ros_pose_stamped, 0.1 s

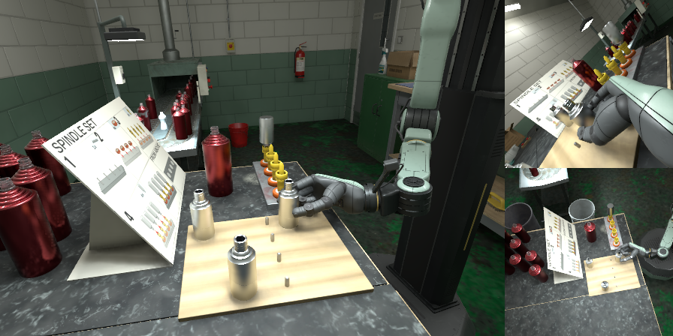R 621 209 57, 98 17 -14, 17 -99 0, 24, tips 19 25 149, 20 84 151, 8 52 89, -13 48 80. Base. Camera 849 704 391, -25 -88 -41, -96 29 -4
pose: {position: {x: 0.6210, y: 0.2086, z: 0.0568}, orientation: {x: -0.751, y: -0.065, z: -0.655, w: 0.055}}
gripper: {position: 0.0237}
thumb: {thumb_x: 0.0192, thumb_y: 0.0254, thumb_z: 0.1487}
index: {index_x: 0.0197, index_y: 0.0843, index_z: 0.1506}
middle: {middle_x: 0.0077, middle_y: 0.0520, middle_z: 0.0891}
ring: {ring_x: -0.0133, ring_y: 0.0485, ring_z: 0.0796}
base: {forward: 0.0000, left: 0.0000, turn_left: 0.000}

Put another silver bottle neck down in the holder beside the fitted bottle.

pose: {position: {x: 0.6203, y: 0.2071, z: 0.0795}, orientation: {x: -0.747, y: -0.078, z: -0.658, w: 0.053}}
gripper: {position: 0.0071}
thumb: {thumb_x: 0.0212, thumb_y: 0.0454, thumb_z: 0.1437}
index: {index_x: 0.0228, index_y: 0.0639, index_z: 0.1445}
middle: {middle_x: 0.0077, middle_y: 0.0520, middle_z: 0.0856}
ring: {ring_x: -0.0133, ring_y: 0.0485, ring_z: 0.0761}
base: {forward: -0.0002, left: 0.0000, turn_left: 0.000}
